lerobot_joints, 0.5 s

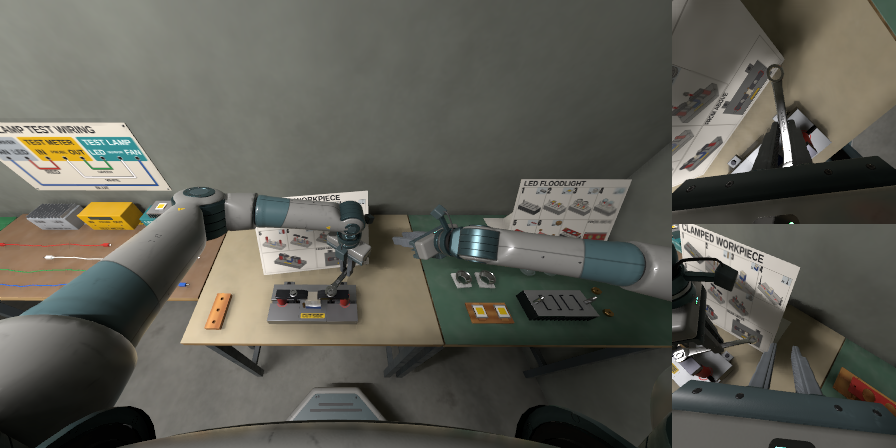R joints 64 62 -91 130 -153 49 58, 579 -213 227, 62 36 -70, 50 -87 0, 28. L joints 72 11 -98 95 -109 80 49, 529 -39 117, 0 0 -100, -61 -79 0, 17. Torso joints 930. Base. Head 0 48. Camera 135 -3 794, 67 0 -75, 0 -100 0
{"right_j1.pos": 64.0, "right_j2.pos": 62.0, "right_j3.pos": -90.9, "right_j4.pos": 129.9, "right_j5.pos": -152.8, "right_j6.pos": 48.9, "right_j7.pos": 57.6, "right_grip.pos": 22, "left_j1.pos": 71.7, "left_j2.pos": 11.0, "left_j3.pos": -98.5, "left_j4.pos": 94.5, "left_j5.pos": -109.4, "left_j6.pos": 79.9, "left_j7.pos": 49.1, "left_grip.pos": 13, "t1.pos": 930.4, "forward.pos": 0.0, "left.pos": 0.0, "turn_left.pos": 0.0, "pan.pos": -0.1, "tilt.pos": 48.0}

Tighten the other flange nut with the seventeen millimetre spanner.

{"right_j1.pos": 64.0, "right_j2.pos": 62.1, "right_j3.pos": -90.9, "right_j4.pos": 130.0, "right_j5.pos": -152.8, "right_j6.pos": 48.9, "right_j7.pos": 57.7, "right_grip.pos": 22, "left_j1.pos": 72.5, "left_j2.pos": 8.7, "left_j3.pos": -100.4, "left_j4.pos": 95.6, "left_j5.pos": -108.5, "left_j6.pos": 79.1, "left_j7.pos": 35.3, "left_grip.pos": 0, "t1.pos": 930.5, "forward.pos": -0.1, "left.pos": 0.1, "turn_left.pos": 0.0, "pan.pos": -0.2, "tilt.pos": 48.0}
